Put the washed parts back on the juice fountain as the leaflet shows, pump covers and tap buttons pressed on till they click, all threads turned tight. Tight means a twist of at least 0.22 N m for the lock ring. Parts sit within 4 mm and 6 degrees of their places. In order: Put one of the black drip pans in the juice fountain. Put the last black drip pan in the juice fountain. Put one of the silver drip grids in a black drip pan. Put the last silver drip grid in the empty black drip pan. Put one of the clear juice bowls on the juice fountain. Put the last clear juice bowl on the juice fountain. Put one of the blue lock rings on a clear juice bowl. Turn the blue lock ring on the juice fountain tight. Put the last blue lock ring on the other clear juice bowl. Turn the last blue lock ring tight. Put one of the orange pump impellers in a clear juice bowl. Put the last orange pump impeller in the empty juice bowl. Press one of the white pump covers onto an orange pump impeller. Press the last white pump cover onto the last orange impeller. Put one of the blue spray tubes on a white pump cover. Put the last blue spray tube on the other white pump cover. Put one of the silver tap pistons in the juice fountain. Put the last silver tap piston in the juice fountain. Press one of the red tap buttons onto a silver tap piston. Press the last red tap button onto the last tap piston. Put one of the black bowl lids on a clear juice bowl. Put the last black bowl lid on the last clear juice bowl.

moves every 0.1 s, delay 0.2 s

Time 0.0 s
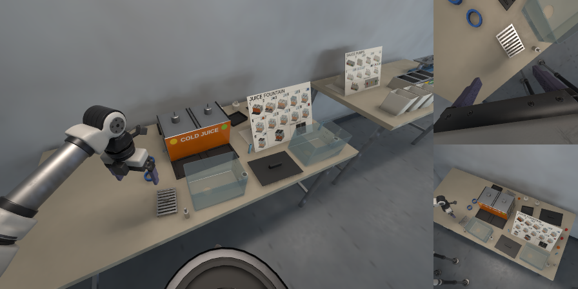C545 R436618328500600500599500488110e411575243 E507545

hold
R500497500
R500490500e500490500
R500482500e500482500
R500479500e500479500
R500481500e500481500
R500487500e500485500
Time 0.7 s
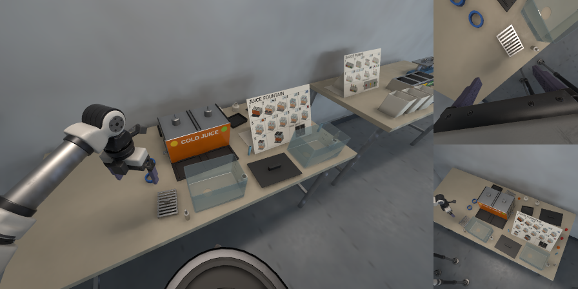C545 R436617328500600500599500488110e411575243 E507545

hold
hold
R500500500
hold
hold
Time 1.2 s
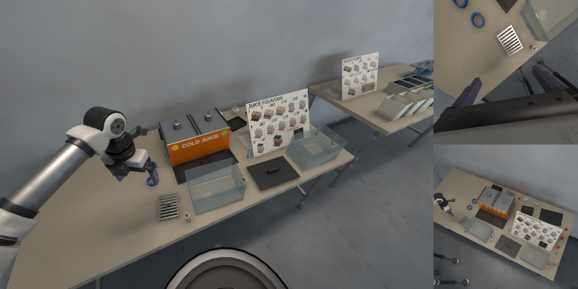C545 R436619328500600500599500488110e411575242 E507545

E498504
E489521
E477542
E470554
E475545
hold
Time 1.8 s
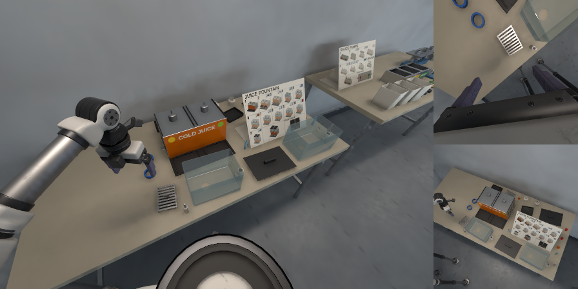C549 R432617326500600500600500492110e411574240 E505549

hold
hold
hold
hold
hold
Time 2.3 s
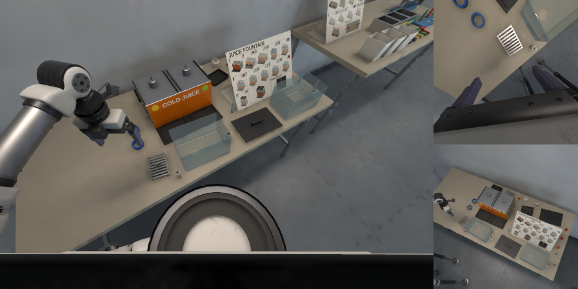C558 R424614322500600500600500501110e410571234 E500558

hold
B504499504
B513496514
B524493528
B536490540
B545488550
B553486559
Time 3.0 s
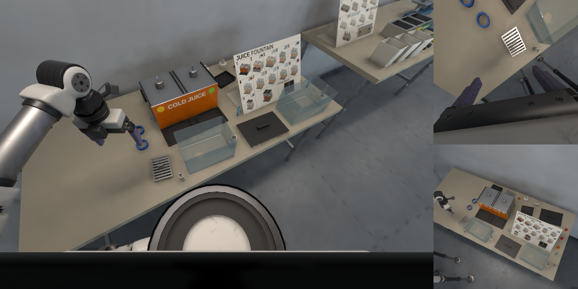C558 R424614322500600500600500501110e410571234 E500558

B558485565
B562484569
B563484570
B561485568
B557486564
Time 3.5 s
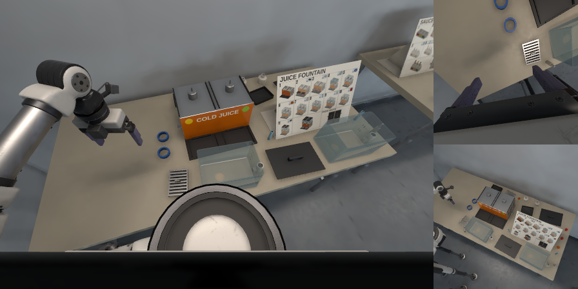C558 R424614322500600500600500501110e410571233 E500558

B551487558
B543489549
B534491538
B523494526
B511497513
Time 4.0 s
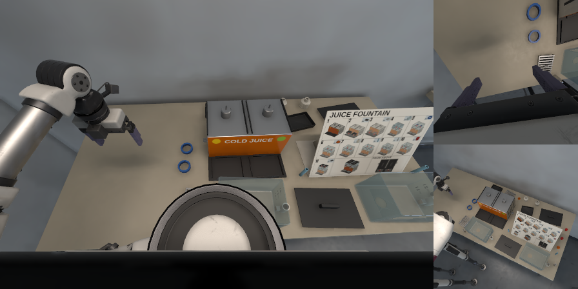C558 R424614322500600500600500501110e410570233 E500558

R500499499
hold
hold
hold
hold
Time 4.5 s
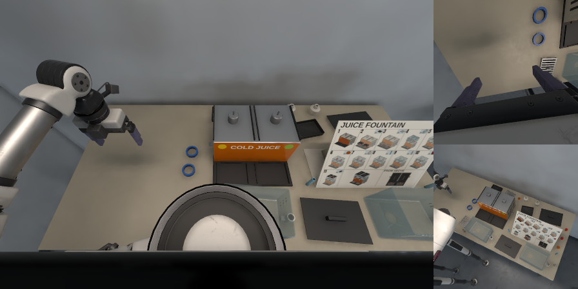C558 R424614322500600500600500501110e410571235 E500558

hold
R513500504500500500460
R528500510500499500460
R541500514500498500460
R548500516500498500460
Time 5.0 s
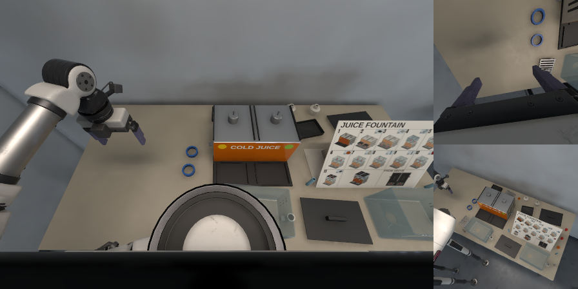C558 R428614324500600500600500501110e410570236 E500558

R551501517500498500460
R551501517500498500460
R551500517500499499460
R552500517500499499473
R552501517500498500500
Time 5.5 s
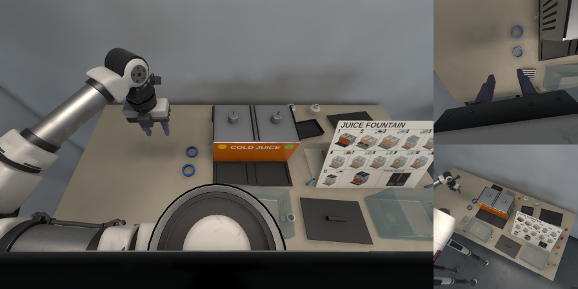C558 R454614333500600500600500505040e409567253 E500558

R552501517500498500500
R551500517
R551500517500498499500
R551500517
R551500518501498500500
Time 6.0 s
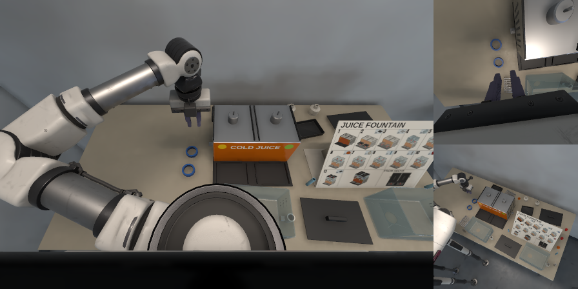C558 R483614342500600499600500508020e415563280 E500558

R551500517501498500500
R551501517
R552500518500499499500
R552500518500498500500
R551500517500498500500
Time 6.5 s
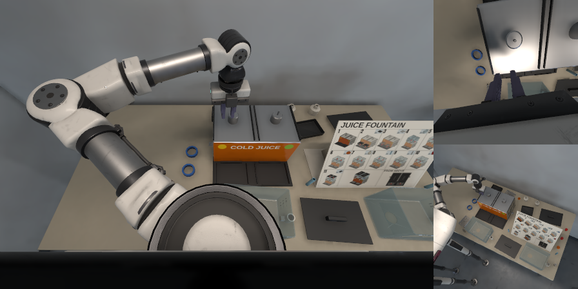C558 R511615352500600500599500511020e430560307 E500558

R551500517501498499500
R551500517501498499500
R551501517
R552501517500499500500
R552500517500498500500
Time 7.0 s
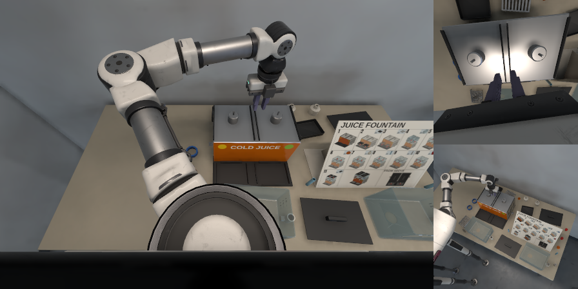C558 R539615362500600500599500515020e453558326 E500558

R551500517501498500500
R551500518501498499500
R551500518501498499500
R551501517
R551503517500498500500
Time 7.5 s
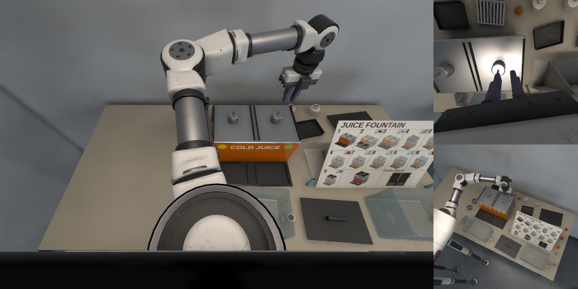C558 R568615371500600499598500518020e481559337 E500558

R550507517
R545517516501499500500
R538526514501499499500
R527535510501499499500
R517541507
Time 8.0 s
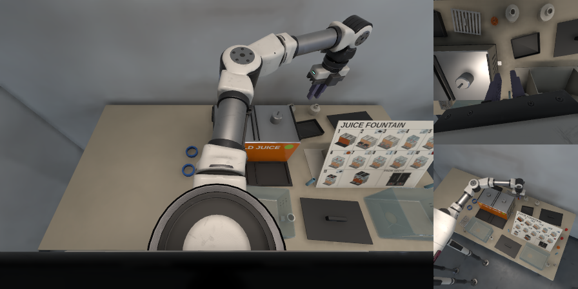C558 R594620380499600499598501521020e512562339 E500558

R508544504
R503544502
R500544501
R500545501
R500545500
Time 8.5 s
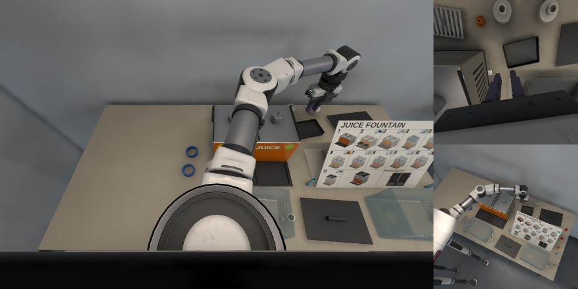C558 R601643382500600500598500522020e524574337 E500558

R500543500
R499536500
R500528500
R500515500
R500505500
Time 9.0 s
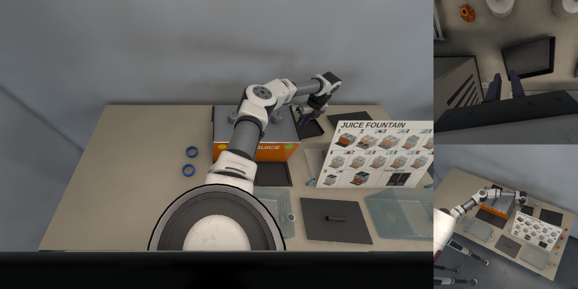C558 R601665382500600500598500522020e526586335 E500558

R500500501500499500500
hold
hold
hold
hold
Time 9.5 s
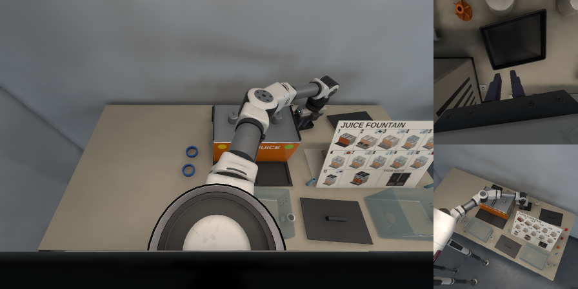C558 R601668382500600500598500522020e527588334 E500558

R499486500
R499471500
R499458500
R498452500
R490450503500501500500
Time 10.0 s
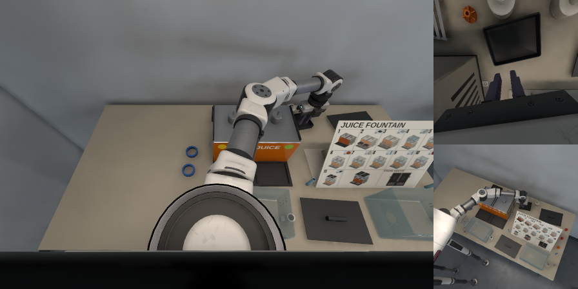C558 R601659382500600500598500522020e526585336 E500558

R481453505
R469463508499502500500
R459474511499503500500
R453485513500503500500
R450493513500503500500
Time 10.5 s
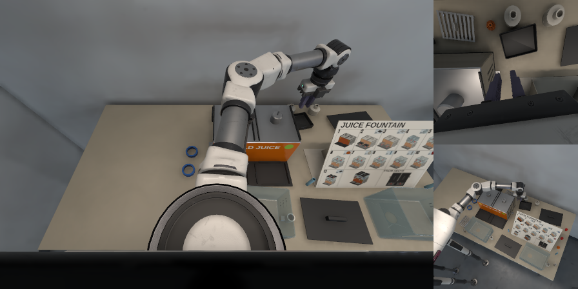C558 R590636385500600500598500520020e515572339 E500558

R449498513500503501500
R449501514499503501500
R449503514499503500500
R449505514500503500500e462506495
R450507513500503500500
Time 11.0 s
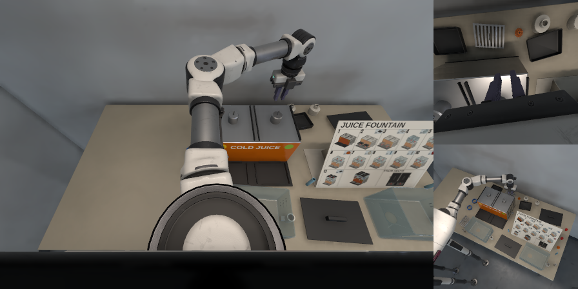C558 R563633393500600500599500514020e492568340 E500558

R451510513500503500500
R451513513500503501500
R451515513500503501500
R452518514500503500500
R453520513500503500500
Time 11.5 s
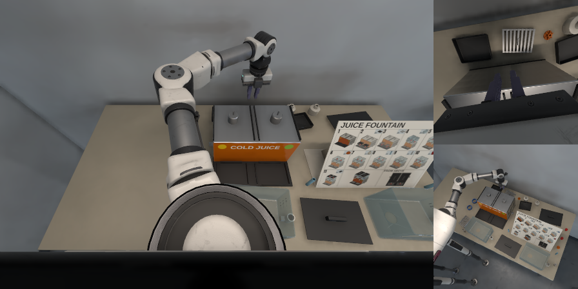C558 R535638400500600500600500508020e473572336 E500558

R454522512500503500500
R454523512500503500500
R454524513500503500500
R456525512500503500500
R461529511
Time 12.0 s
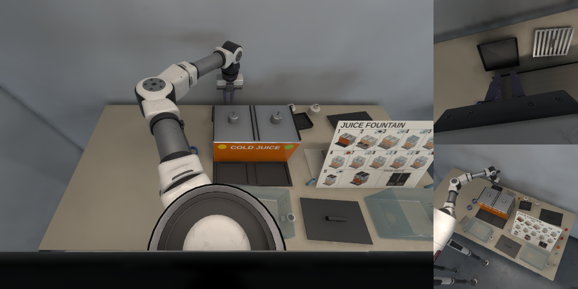C558 R509650406500600500600500502020e461577332 E500558

R467531509500502501500
R480530505
R492525502
R499514501501500500500
R500504500
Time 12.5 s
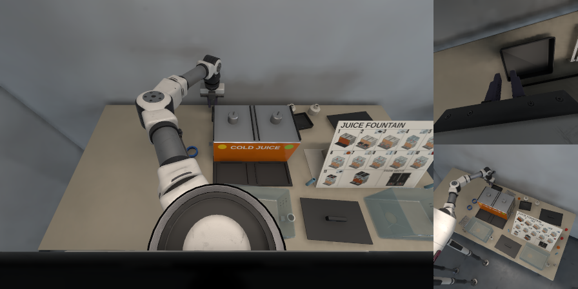C558 R493666411500600499600500498020e459586330 E500558

hold
hold
R499512500
R498523500
R498526500
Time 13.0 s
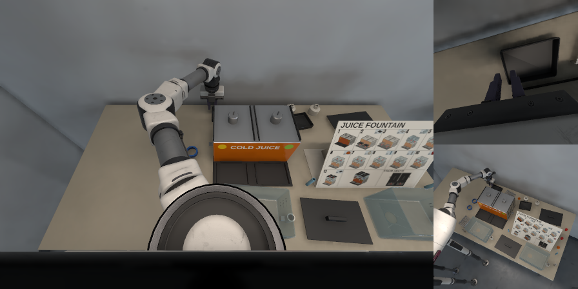C558 R492668411500600500600500498020e459587330 E500558

R499522501
R500512501500501500500
hold
hold
R500500500500500500480
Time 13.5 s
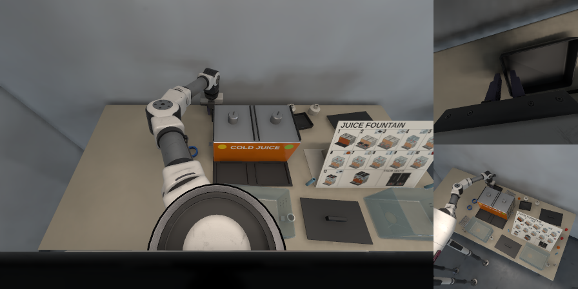C558 R492679411500600500600500497020e462593330 E500558

hold
hold
hold
hold
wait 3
R500489500
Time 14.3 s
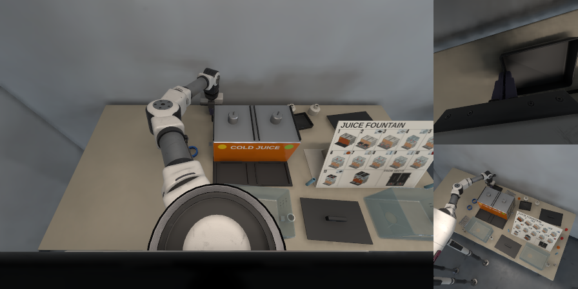C558 R492679411500600500600500498002e462593330 E500558

R500478500
R500469500
R500467500
R500471499
R500479500
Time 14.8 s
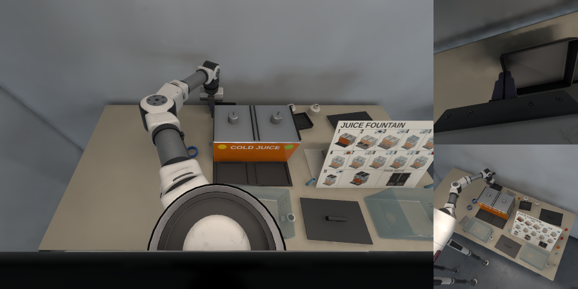C558 R492669411500600500600500497002e460589330 E500558

R500489500
hold
hold
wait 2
R500486500
R500470499
